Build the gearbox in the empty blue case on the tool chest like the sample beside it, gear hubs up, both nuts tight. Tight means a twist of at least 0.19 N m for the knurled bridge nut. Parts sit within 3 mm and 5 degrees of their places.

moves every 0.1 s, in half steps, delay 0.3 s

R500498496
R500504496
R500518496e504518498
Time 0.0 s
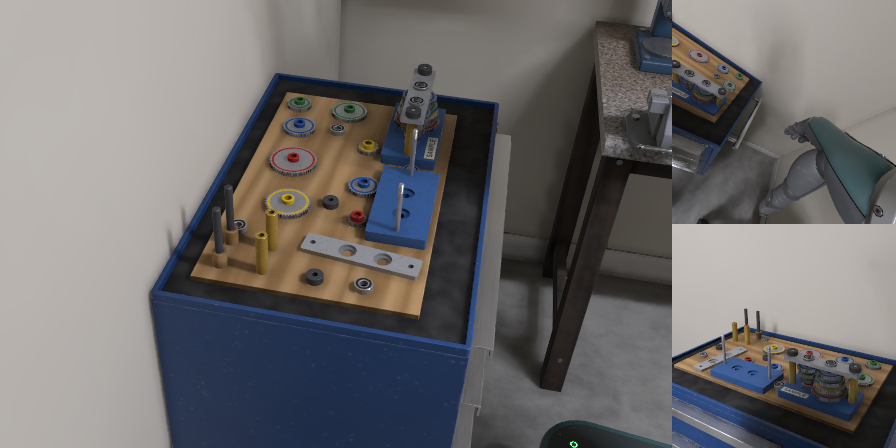C539 R610630623500600500405500532096t515488623i521606624m504606625r487607622l472604602e715594617

R500536498e504534498
R500544498e502542498
R500540498e504540498
R500528496e502538498
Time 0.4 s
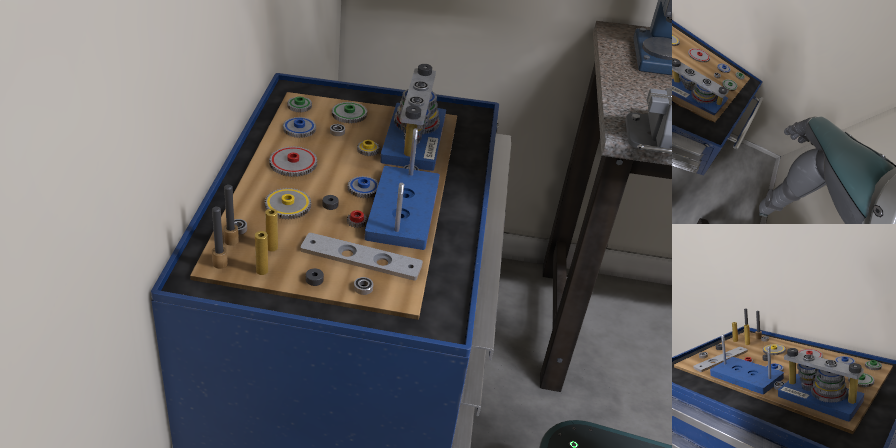C539 R610632623500600500405500532096t515488623i521606624m504606625r487607622l472604602e715595617

hold
hold
hold
hold
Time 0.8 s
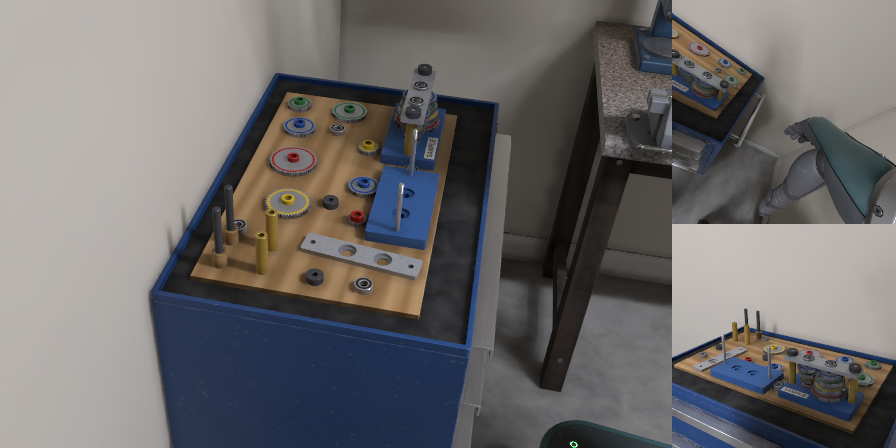C539 R610640623500600500405500532096t515488623i521606624m504606625r487607622l472604602e715603617

hold
B501501501
B505508503
B511520508
B519533513
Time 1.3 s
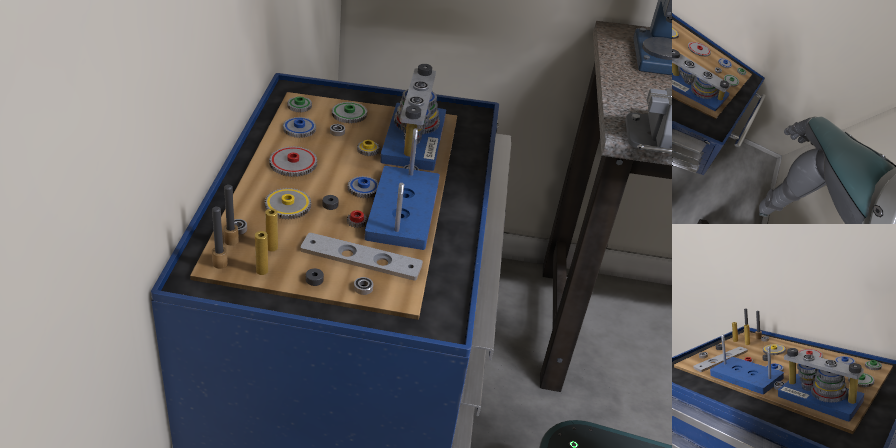C539 R610640623500600500405500532096t515488623i521606624m504606625r487607622l472604602e715604617

B525544518
B529551520
B530555522
B531555522
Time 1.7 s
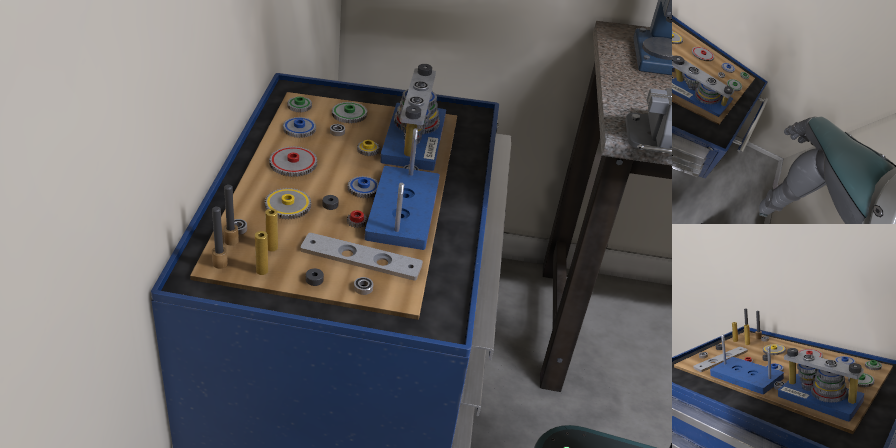C539 R603640617499600499405499531096t515488623i521606624m504606625r487607622l472604602e706604613

B529552521
B526546518
B520537514
B514526510
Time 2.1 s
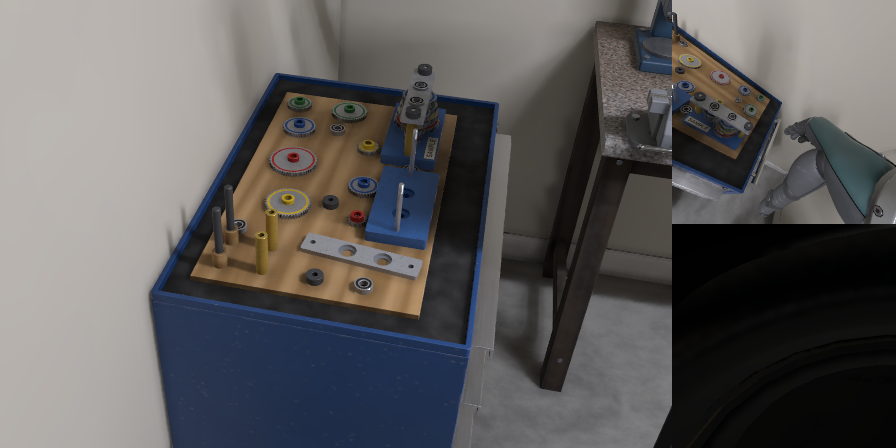C539 R578640597500600500403500525096t515488623i521606624m504606625r487607622l472604602e680604598

B507513506
hold
hold
hold
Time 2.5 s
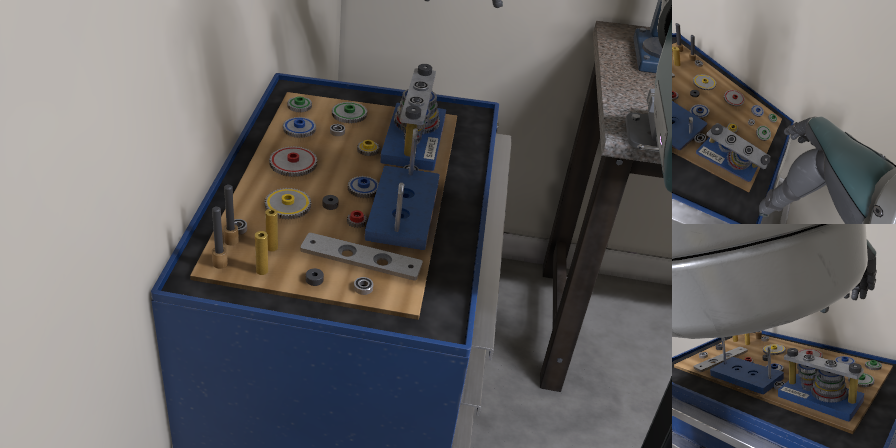C539 R557640577500600500402500520096t515488623i521606624m504606625r487607622l472604602e663604585

hold
hold
hold
hold
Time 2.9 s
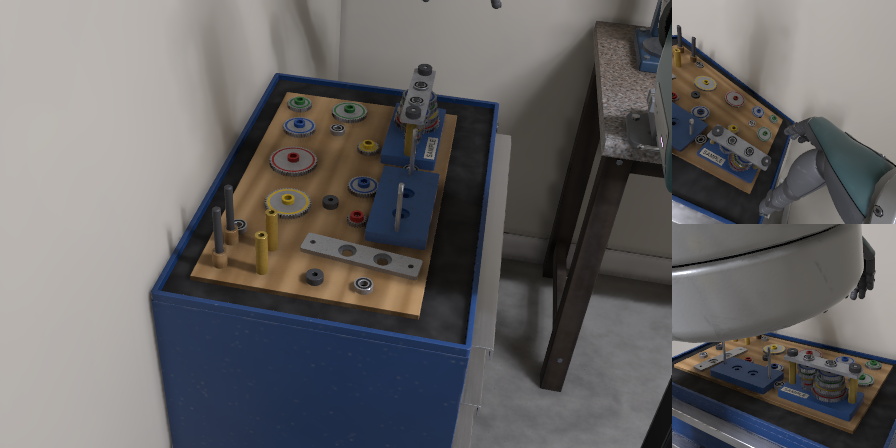C539 R557640578499600499402500520096t515488623i521606624m504606625r487607622l472604602e662604585

hold
hold
R500500494
R497500488496500500500
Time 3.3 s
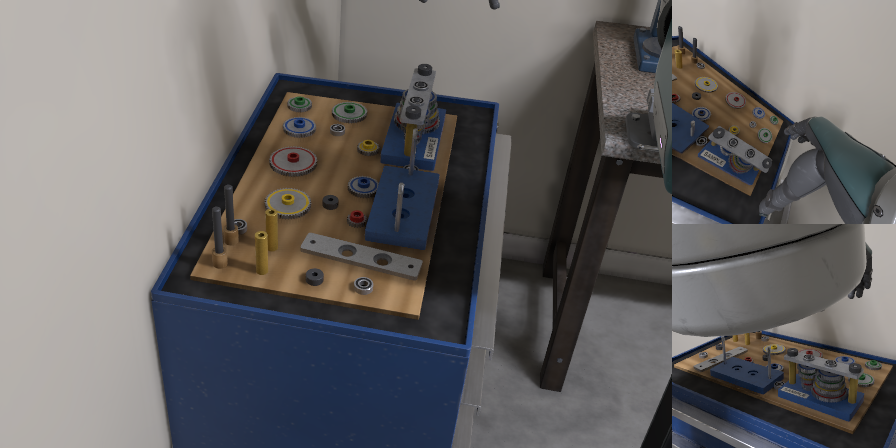C539 R556640577500600500402500520096t515488623i521606624m504606625r487607622l472604602e661604585

R492504475490498501500
R487508463482498503500
R482510449476496502500
R478510434468496502500e481494507
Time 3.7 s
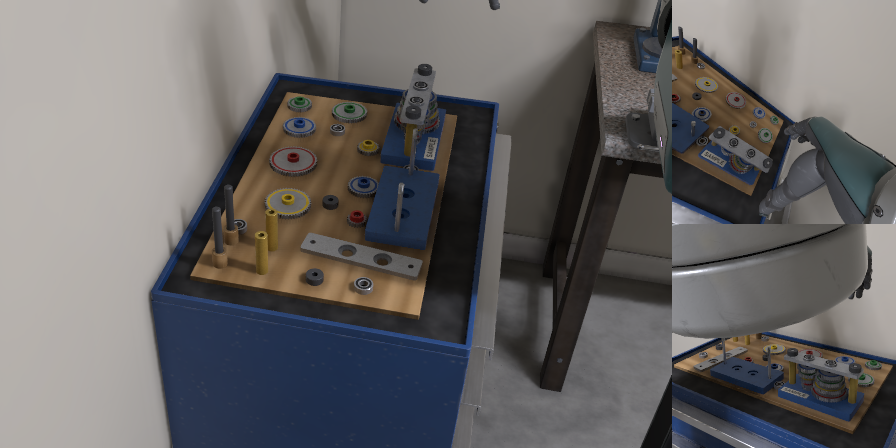C539 R556640577500600499402500520096t515488623i521606624m504606625r487607622l472604602e661604585

R475510422460498501500e481488507
R474510410450500501500
R473506400442504498500
R471498396436506498500e469500510
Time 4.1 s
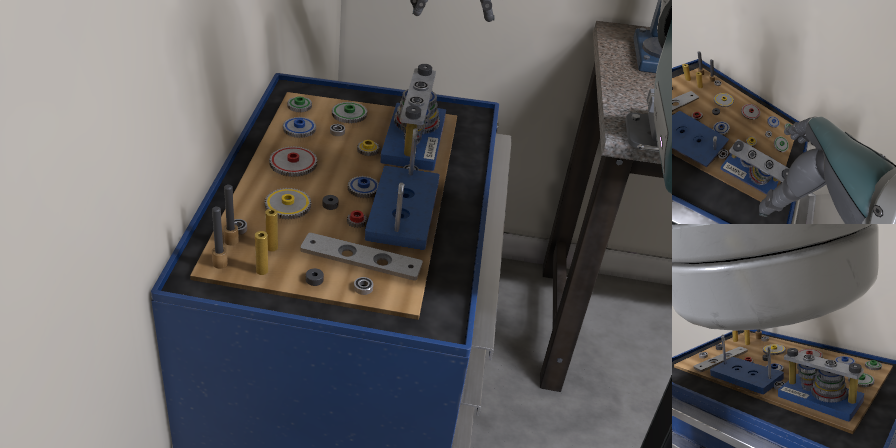C539 R553642568499599485402501518096t515488623i521606624m504606625r487607622l472604602e658604587

R473494394428510493500e467500510
R471490396423516489500e463506509
R467484399417522482500e461512509
R464480411411528476500
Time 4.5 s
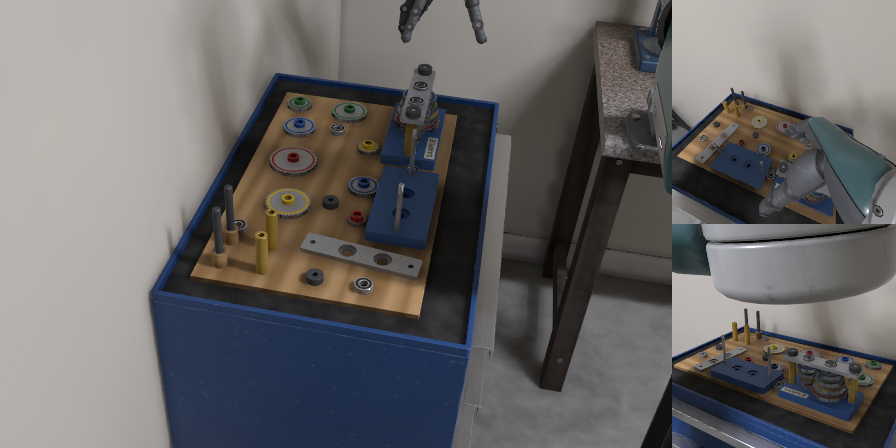C539 R546643545499583445402509517096t515488623i521606624m504606625r487607622l472604602e651603589

R459480427408532470500
R452484445406540461500
R444490466405546453500
R439494490404552445500
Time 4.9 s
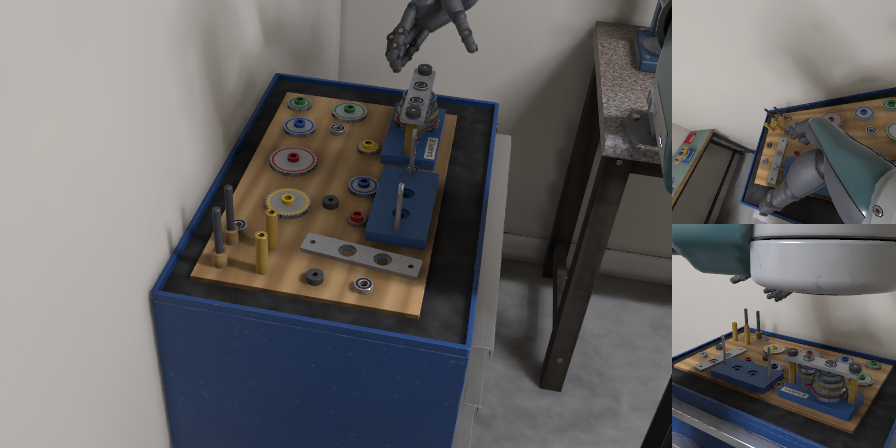C539 R539638524495539408407532519096t515488623i521606624m504606625r487607622l472604602e642606591

R431496517402558441500e476534500
R429496545396564437500
R431498567390568434500
R440502580388568434500
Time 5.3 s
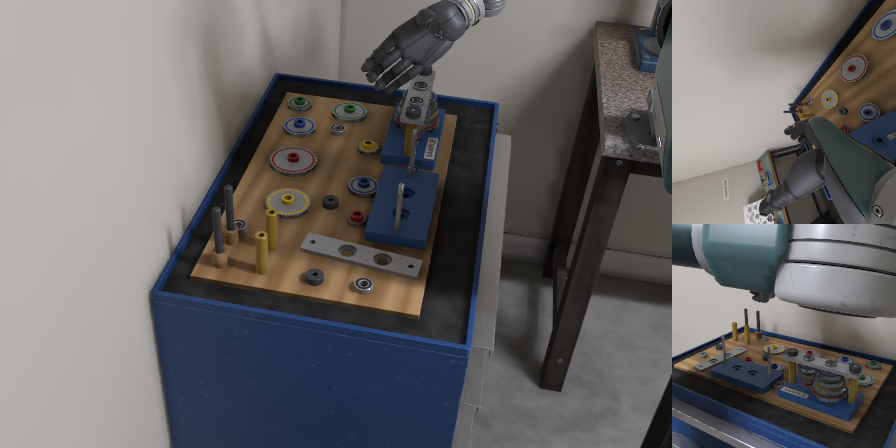C539 R526633517466478408429570509096t515488623i521606624m504606625r487607622l472604602e634612593

R454516583386566436500
R471532578386564438500
R489546569388564440500
R506556557394562443500
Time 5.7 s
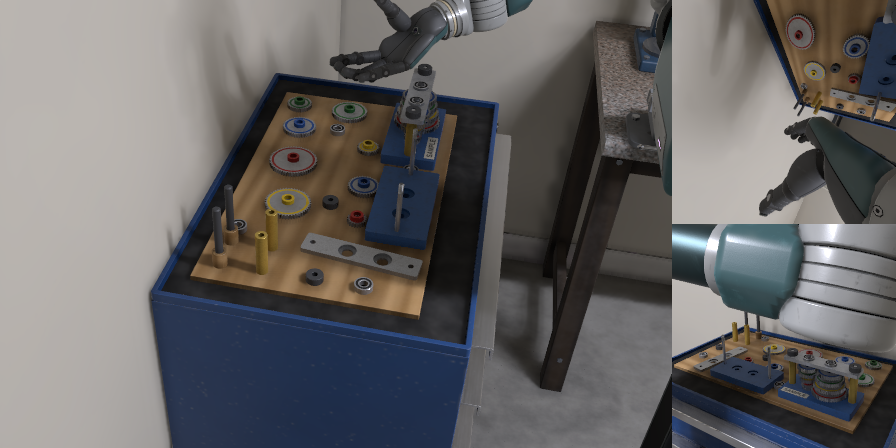C539 R512632530422454457460589476096t515488623i521606624m504606625r487607622l472604602e630619592

R521564540398560445500e504518496
R533564522401558447500e506524494
R542564507407556447500e504522494
R548556495415554450500e506516496
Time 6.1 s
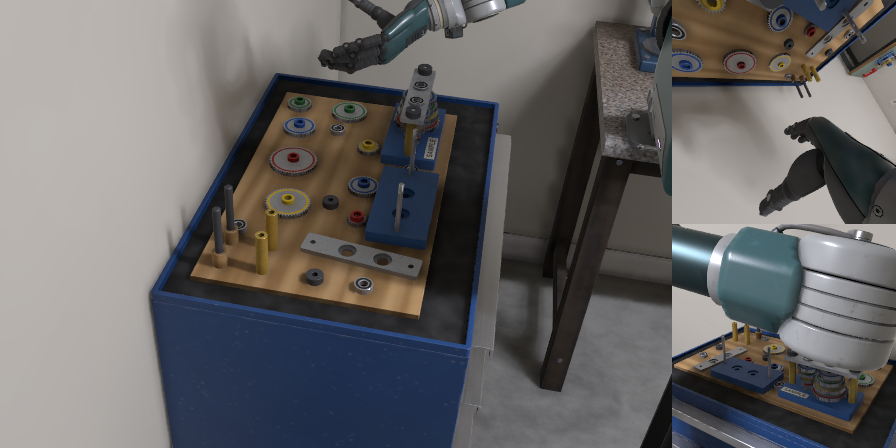C539 R506643551405496532471555422096t515488623i521606624m504606625r487607622l472604602e629623592

R553548486423552451500e504514496
R556540478429548453500e508512497
R554532474437544456500e508512497
R552524472445538458500e508510497
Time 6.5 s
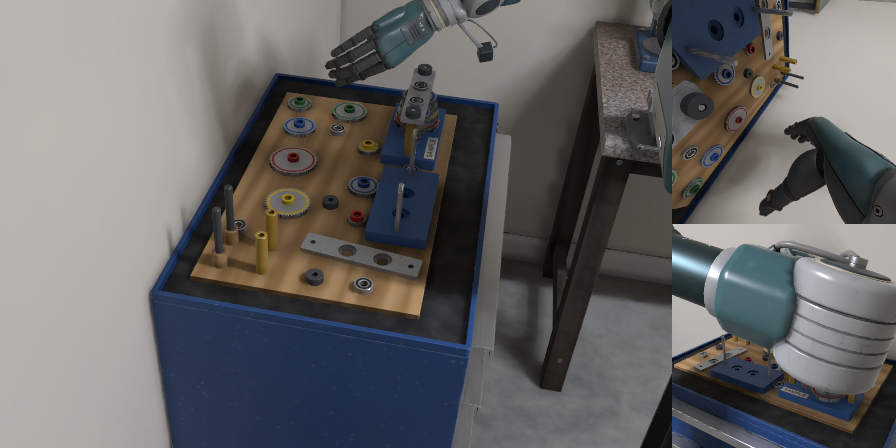C539 R514657555429551548453516413096t515488623i521606624m504606625r487607622l472604602e630628591

R548516471452534463500e506508496
R542510473460530467500e508506499
R536506474468524472500e506506498
R530502478476518476500e504506498
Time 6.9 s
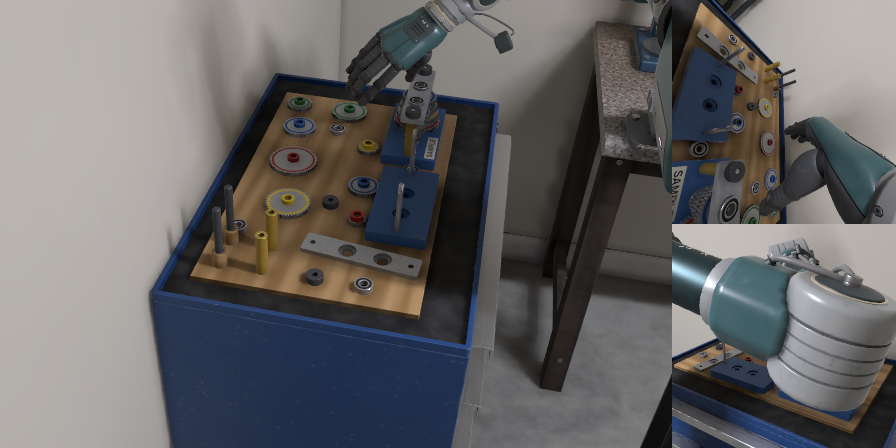C539 R528668549470592527426496433096t515488623i521606624m504606625r487607622l472604602e631631590

R525500484481514481500e506502498
R517500487487510487500e506500500
R509500493e504498500
R504498496498502498500
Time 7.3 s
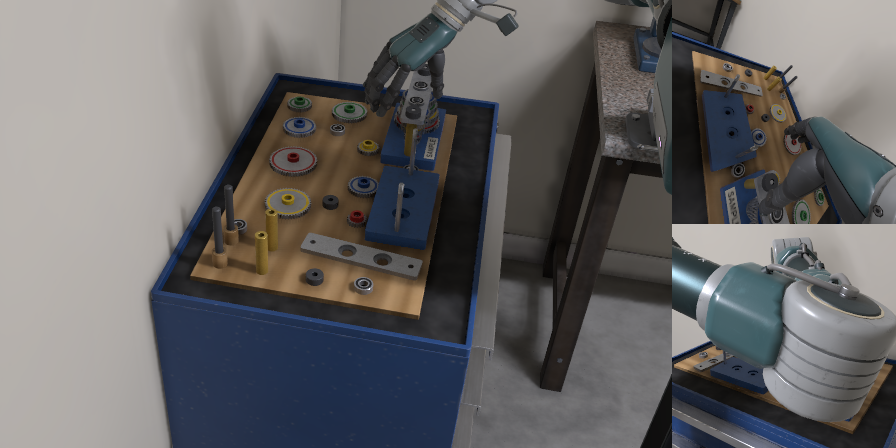C539 R536670543494600506414498448096t515488623i521606624m504606625r487607622l472604602e632633589

R502498496
hold
hold
hold
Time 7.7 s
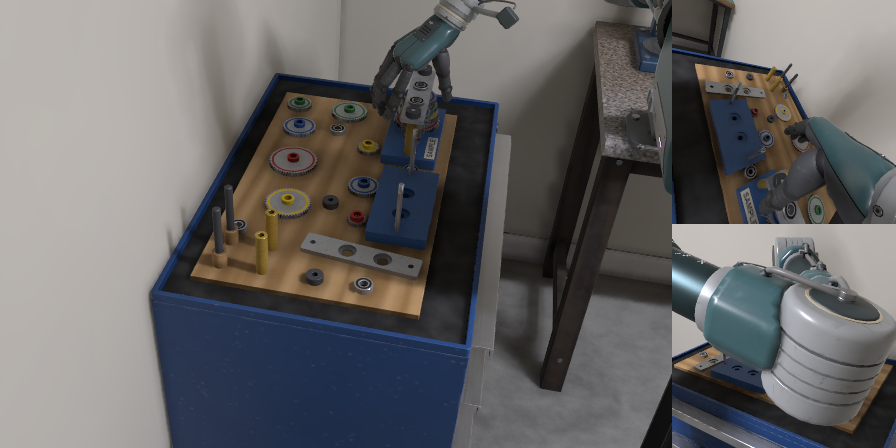C539 R539670542500600500412500452096t515488623i521606624m504606625r487607622l472604602e633633589

hold
R500498496
R502498494
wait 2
R500498498
Rt509505502i500504498m500501500
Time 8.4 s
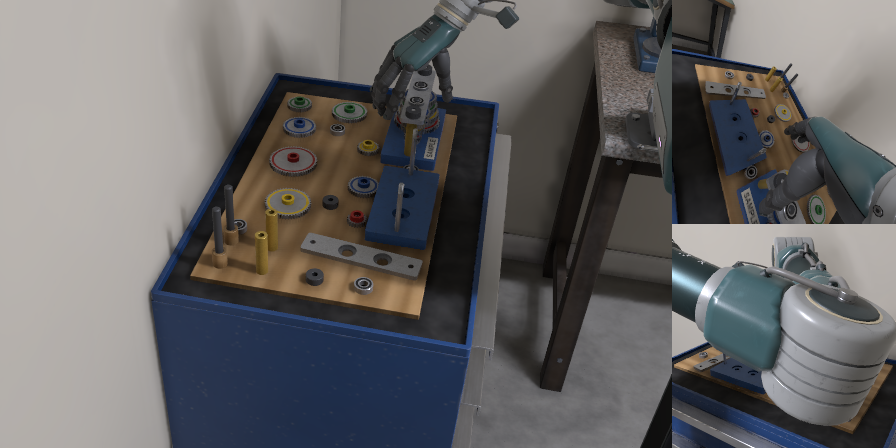C539 R539670542500600500412500453096t515488623i521606624m504606625r487607622l472604602e632633589

Rt540530500i501512494m500511498r500505499l500501499
Rt559560485i504528483m500527493r498515494l497504497
Rt549585465i505536474m500535486r497524488l493512491
Rt508589452i505530476m500531483r496527484l489518485
Rt483563463i503514486m501517488r497518488l491516485
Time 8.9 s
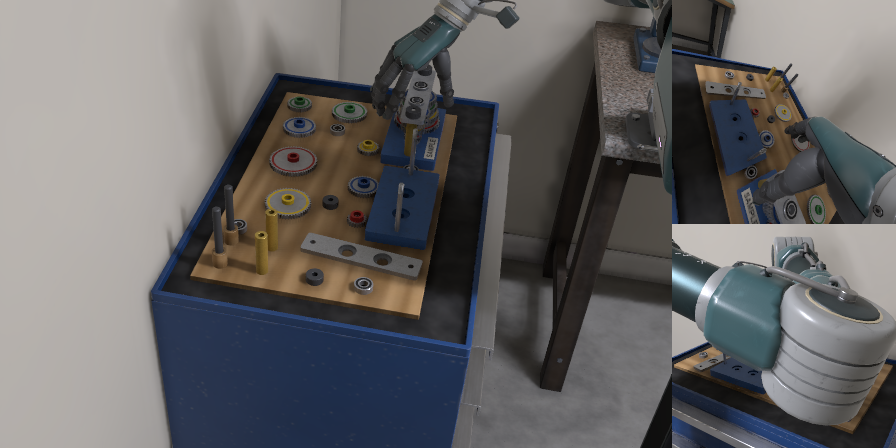C539 R539670542500600500412500453096t527494625i521607624m504609625r487608621l472604602e632633589

Rt482529482i501504495m501509492r498509493l494511488
Rt488508497i500498502m501500500l498503496
Rt494496507i501490510m500465518r501485510l499500500
Rt490489514i502482515m500411509r504435515l504467519
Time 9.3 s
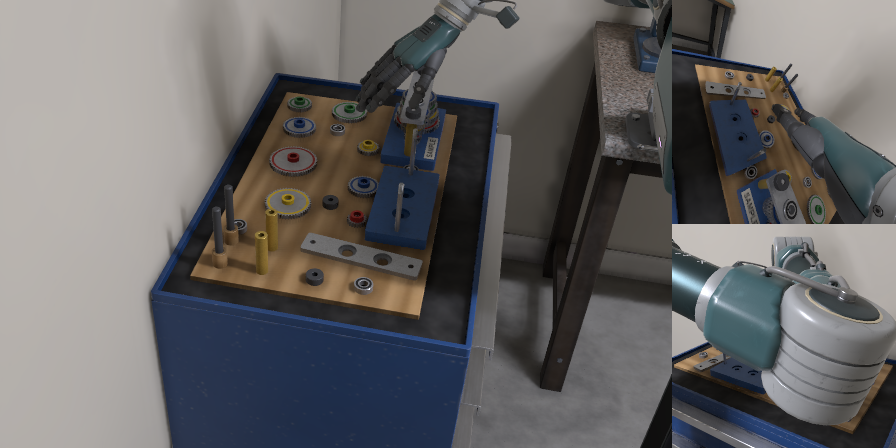C539 R539670542500600500412500453032t565598577i527642598m504648608r483638605l462620589e632633589

Rt483482516i502472520m501396466r507402483l513426507
Rt477482512m501428440r506417449l517419473
Rt483488506i500486508r504461440l510446452
Rt490497499i500493503l506485460
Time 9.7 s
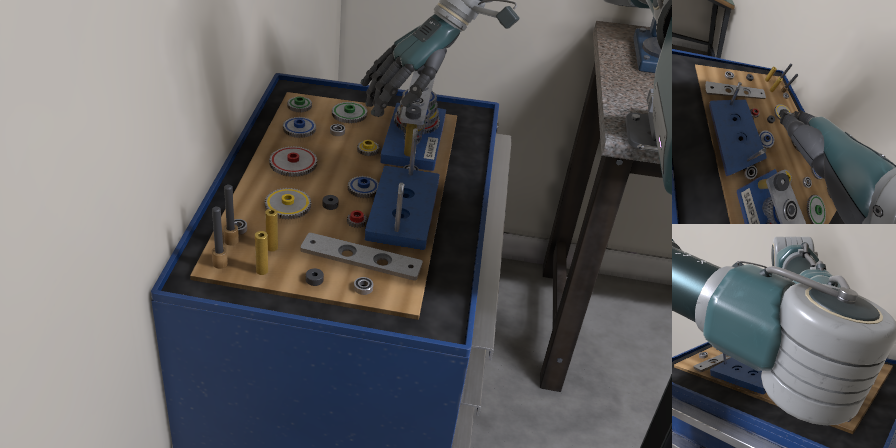C539 R539670542500600500412500453000t553594586i528630610m505588625r485599621l463606599e632633589

Rt497497501i500497501m500501494l503500487
Rr500501497l501501495
R500492502500490500500l501501498
R495484510500476500500l501500498
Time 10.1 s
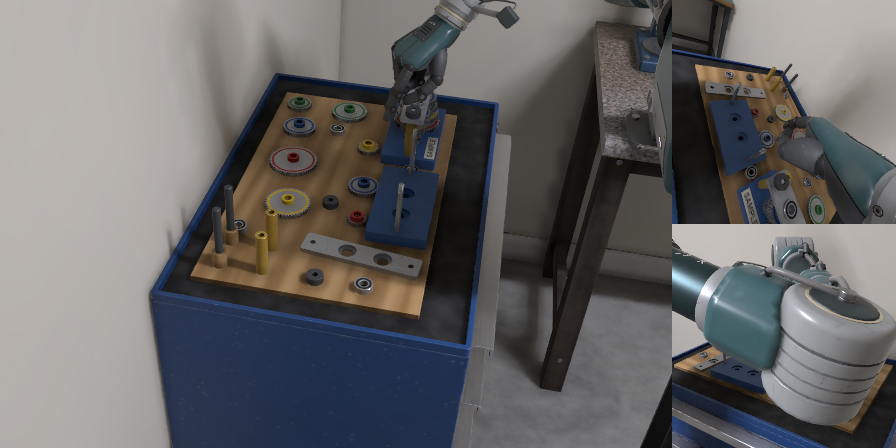C539 R539670542500600500412500453000t533580594i529611621m506540566r490537562l477536560e632633589

R491482517502460500500t500499500l500501499
R487486521500448500500
R482488523500442500500
R482490523500440500500
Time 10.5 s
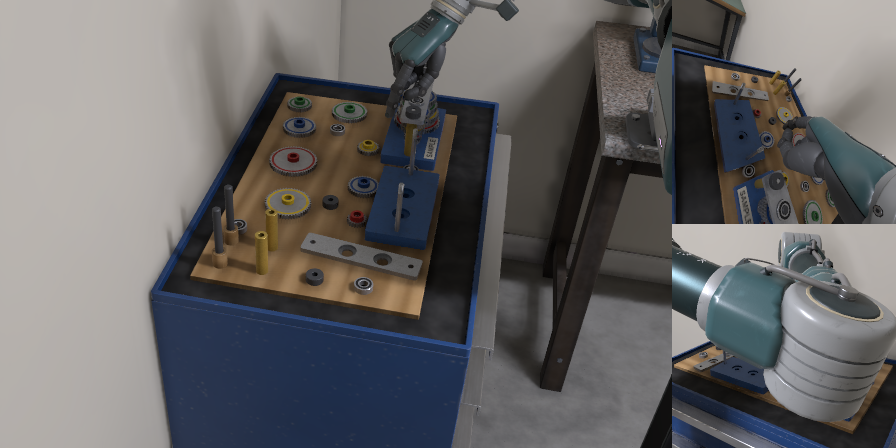C539 R538668543500600500418500443000t532579595i529610621m506540564r490538559l478537555e632633589

R481492519500438500500
R479492515500438500500
R479494509500438500500
R479494507502440500500
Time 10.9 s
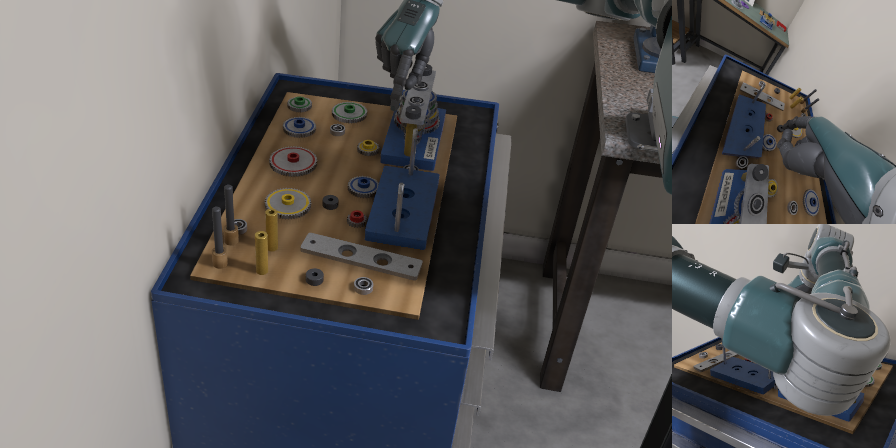C539 R535666549500600500448500415000t532578595i529610621m506540564r490538559l478538555e623638587

R480494505502440500500
R480494501502440500500e429478487
R480496497500440500500e436458496
R482496495500440500500e440450496
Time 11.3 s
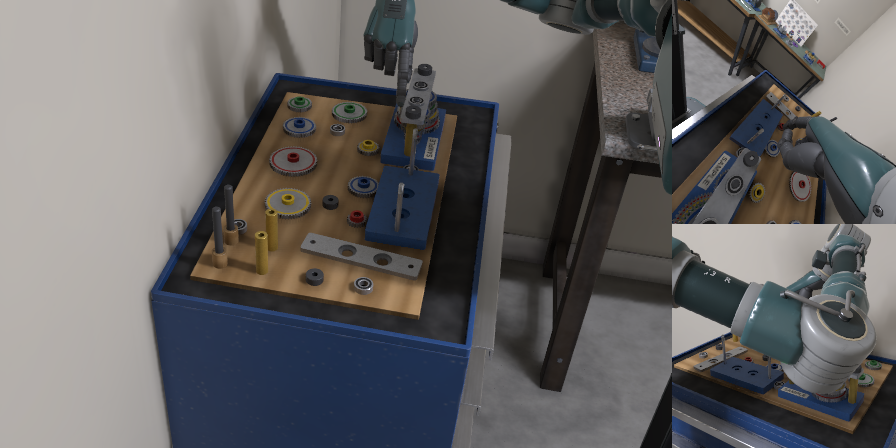C539 R530665551499600500489500401000t532578595i529610621m506540564r490538559l478538555e607643583

R485500491500440500500e442452492
R487504487502440500500e445454488
R489510483502440500500e447460484
R491514481500440500500e451456485
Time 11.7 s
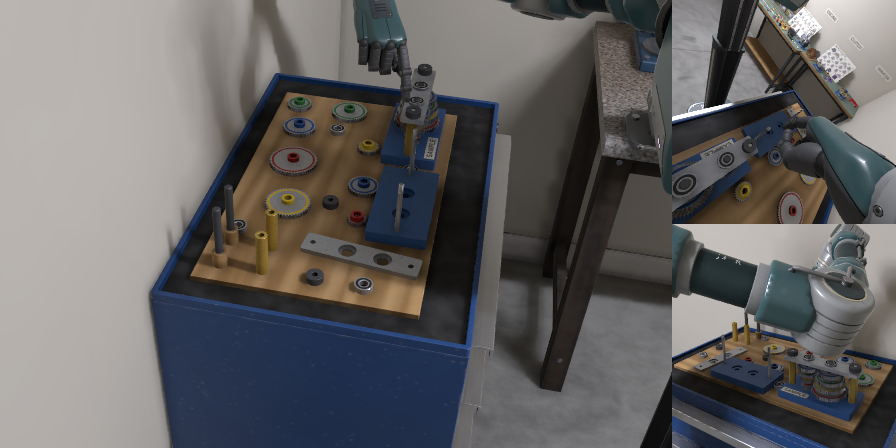C539 R525664551499600499533500405000t532578595i529610621m506540564r490538559l478538555e593636581

R493522479500440500500e455460483
R495530480500440500500e459462481
R502548478500440500500e461472479
R504566476500440500500e465480478
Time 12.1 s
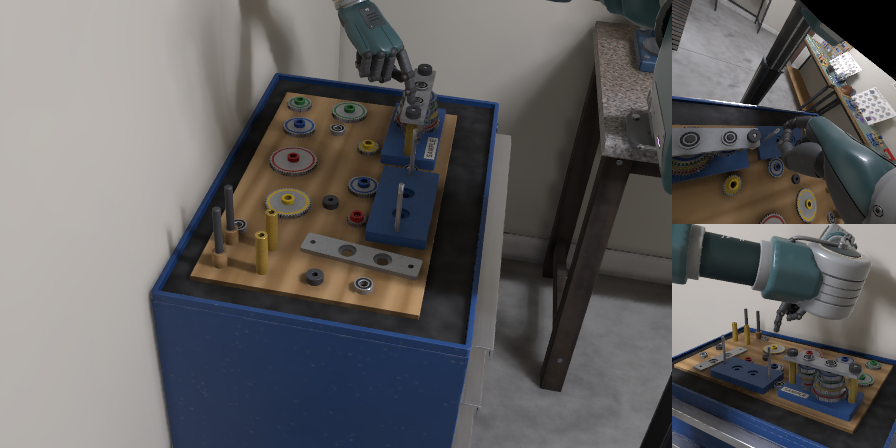C539 R523667548499600499569500428000t532578595i529610621m506540564r490538559l478538555e582627579

R506584478500450500500e466490476
R505594484502464500500e474512476
R505584492502480500500e485526481
R506564494500492500500
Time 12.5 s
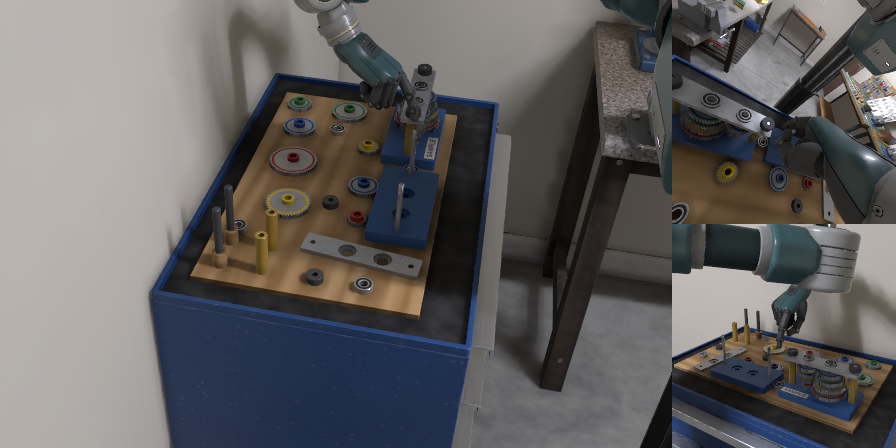C539 R522676544499600499591500459000t532578595i529610621m506540564r490538559l478538555e574621575

R504534498
hold
hold
hold
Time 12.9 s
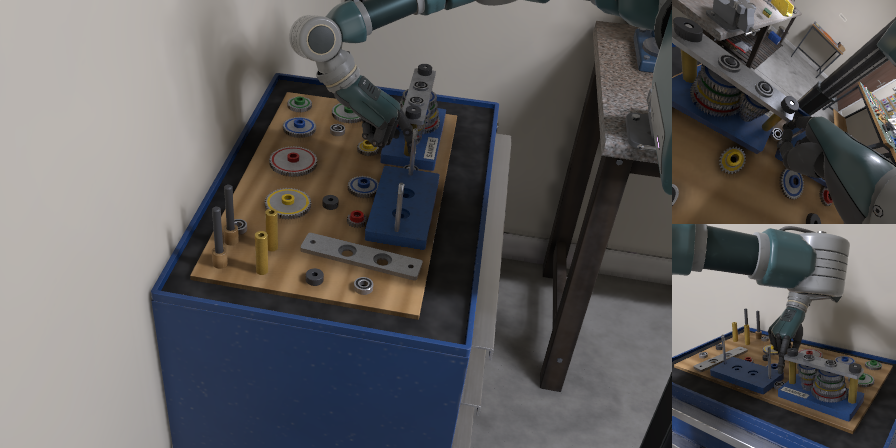C539 R523694542500600500597500475000t532578595i529610621m506540564r490538559l478538555e570624571

R501512492
R499526490
R501530492
R500522496
R502514498
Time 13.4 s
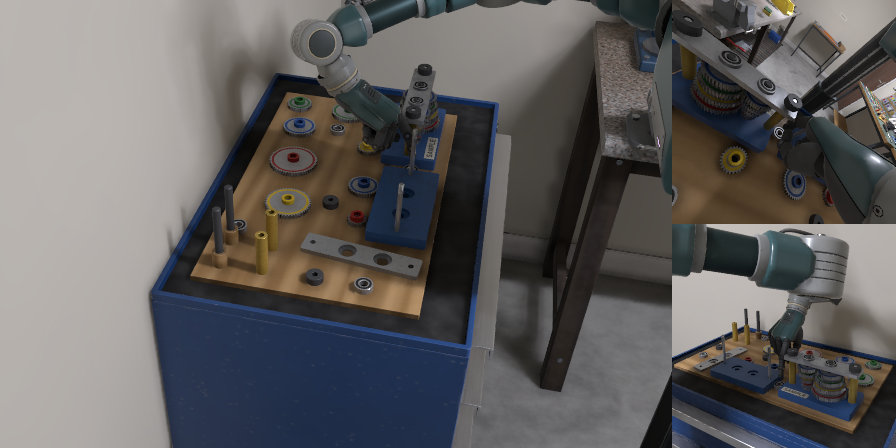C539 R523695542499600500597501475000t532578595i529610621m506540564r490538559l478538555e570626571

R500504498
R488498501
R474498502
R464498504i500499500
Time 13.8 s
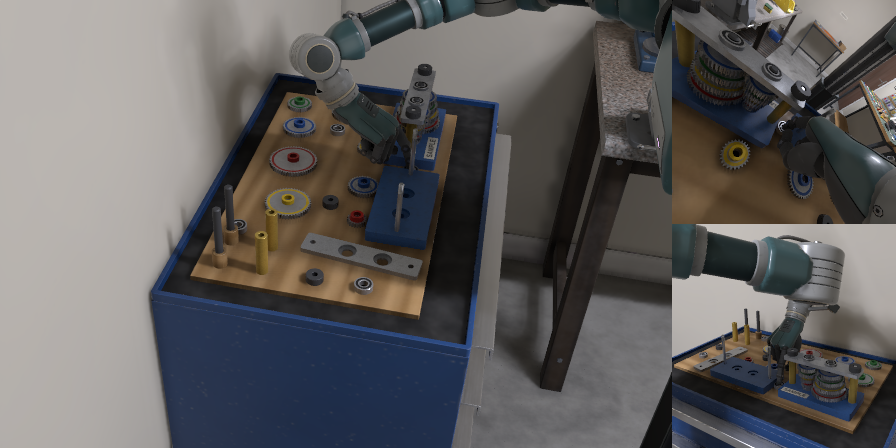C539 R523701541500600500597500475000t532578595i529610621m506540564r490538559l478538555e570628569

R462498505
R464498505
R466498504
R466498494
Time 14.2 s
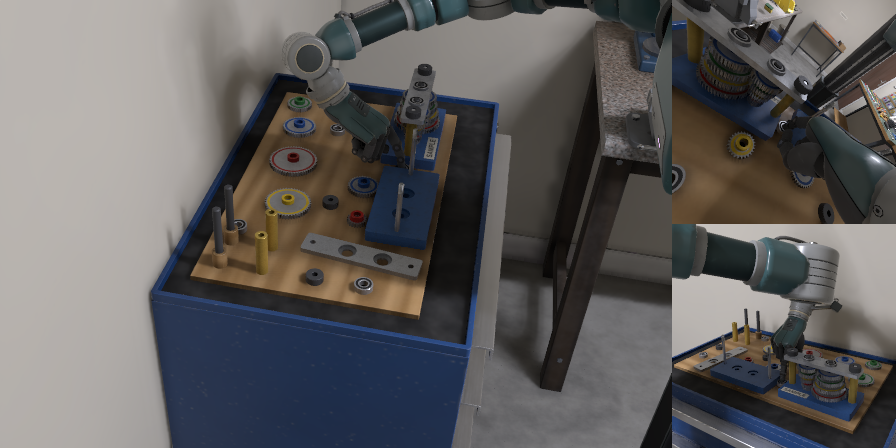C539 R518701542500600499597500475000t532578595i529610621m506540564r490538559l478538555e566629565

R467498486
R469498480
R475498478
R487498485
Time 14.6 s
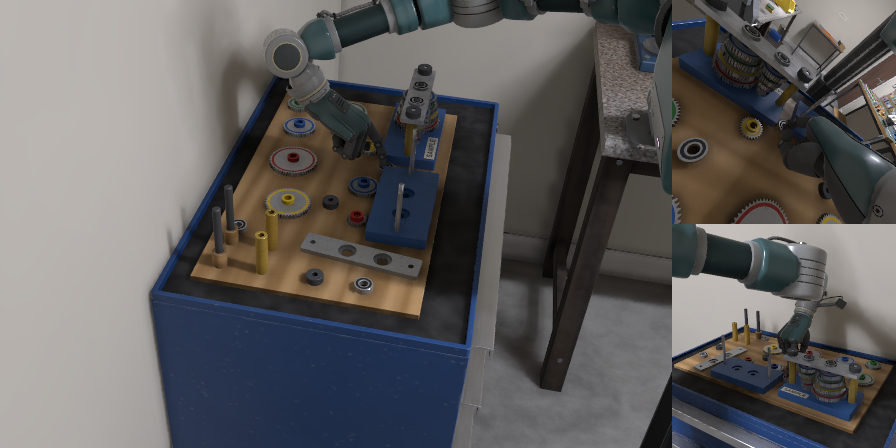C539 R510701543500600499597500475000t532578595i529610621m506540564r490538559l478538555e560629559

hold
R502498498
hold
R504496498
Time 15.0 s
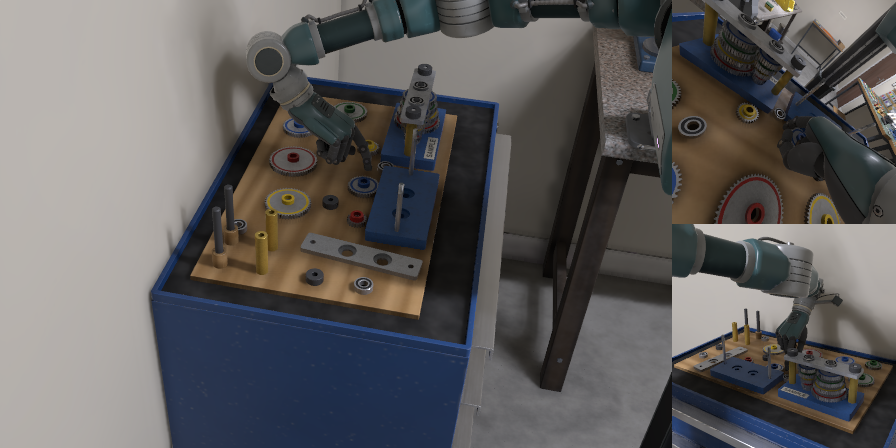C539 R504701540500600499597500475000t532578595i529610621m506540564r490538559l478538555e556630552

R512488501
R524478508e512486529
R537484513e523486542
R543498515498500500500
